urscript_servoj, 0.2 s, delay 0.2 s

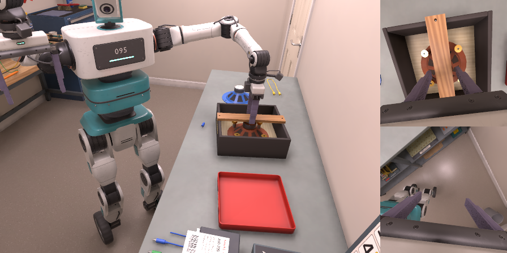R joints -2 119 36 116 -47 103 -138, 297 -325 360, 0 0 -100, 0 -100 0, 128. L joints 114 66 -122 90 -81 80 -107, 470 429 115, 0 0 -100, 79 -62 0, 70. Torso joints 401. Base. Camera 1123 -366 717, -68 49 -55, 57 82 2
servoj([-0.0269, 2.0847, 0.6334, 2.0260, -0.8287, 1.8001, -2.4169]) # right
rq_move(0) # right
servoj([1.9825, 1.1462, -2.1259, 1.5774, -1.4075, 1.3930, -1.8652]) # left
rq_move(115) # left
set_torso([0.401])
set_base([0.000, 0.000, 0.0000])

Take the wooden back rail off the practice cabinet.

servoj([1.9787, 1.1472, -2.1249, 1.5817, -1.4122, 1.3863, -1.8609]) # left
rq_move(195) # left
set_base([0.000, 0.000, -0.0001])
